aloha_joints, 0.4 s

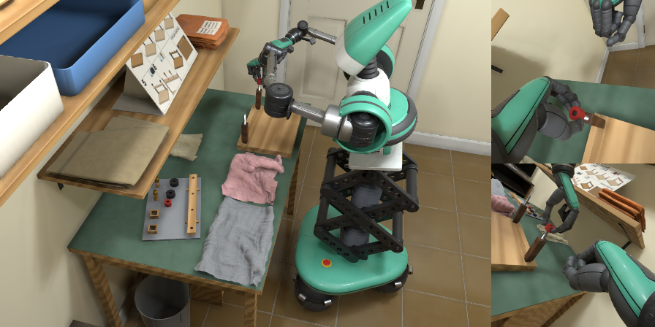R joints -5 65 26 91 128 -69 -70, 478 -417 163, 31 41 -86, 53 68 51, 0, tips 35 65 102, 20 42 64, 5 40 64, -10 38 59, -22 37 55. L joints 104 -7 -90 72 70 -61 40, 501 -248 178, 1 0 -100, -70 71 -1, 19, tips 16 -29 124, 24 -63 125, 7 -64 125, -10 -43 56, -22 -42 51. Torso joints 197. Base. Camera 133 1469 1286, 18 -72 -67, -97 -25 0
[1.812, -0.130, -1.570, 1.259, 1.218, -1.057, 0.699, 0.20, 0.016, -0.029, 0.124, 0.024, -0.063, 0.125, 0.007, -0.064, 0.125, -0.010, -0.043, 0.056, -0.022, -0.042, 0.051, -0.086, 1.143, 0.460, 1.580, 2.236, -1.202, -1.221, 0.00, 0.035, 0.065, 0.102, 0.020, 0.042, 0.064, 0.005, 0.040, 0.064, -0.010, 0.038, 0.059, -0.022, 0.037, 0.055, 0.197, 0.000, 0.000, 0.000]

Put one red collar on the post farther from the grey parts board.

[1.785, -0.128, -1.589, 1.262, 1.192, -1.037, 0.710, 0.04, 0.017, -0.038, 0.122, 0.023, -0.057, 0.123, 0.007, -0.061, 0.124, -0.011, -0.043, 0.057, -0.022, -0.042, 0.051, -0.086, 1.143, 0.460, 1.580, 2.236, -1.202, -1.221, 0.00, 0.035, 0.065, 0.103, 0.020, 0.042, 0.064, 0.005, 0.040, 0.064, -0.009, 0.037, 0.059, -0.021, 0.037, 0.055, 0.197, 0.000, 0.000, 0.000]
